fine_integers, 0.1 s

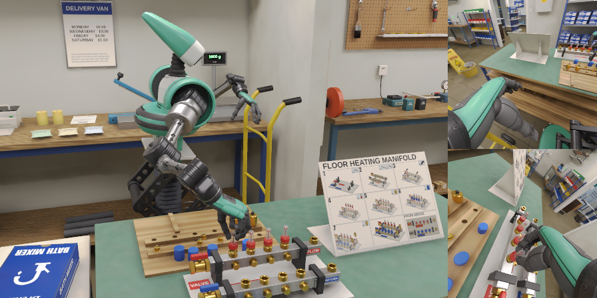R 16 -767 151, 2 4 -100, 99 -17 2, 6, tips 14 36 125, 24 57 126, 6 58 125, -10 42 58, -22 41 52. L 336 22 263, -39 -38 -84, -66 75 -3, 96, tips 15 12 123, 21 -106 124, 4 -106 125, -13 -107 122, -28 -104 102. Base. Camera -313 -1709 724, 29 90 -31, 95 -30 1
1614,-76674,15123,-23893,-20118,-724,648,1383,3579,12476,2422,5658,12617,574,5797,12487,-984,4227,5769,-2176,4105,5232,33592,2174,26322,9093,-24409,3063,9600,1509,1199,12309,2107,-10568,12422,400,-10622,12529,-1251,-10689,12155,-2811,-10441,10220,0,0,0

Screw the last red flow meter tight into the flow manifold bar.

1603,-76505,15091,-28353,-13586,-772,0,1651,4527,12210,2226,4975,12329,565,5433,12328,-990,4242,5754,-2108,4109,5278,33614,2156,26326,9096,-24409,3070,9600,1509,1199,12309,2107,-10567,12423,400,-10621,12529,-1251,-10689,12155,-2811,-10441,10220,-9,7,-4
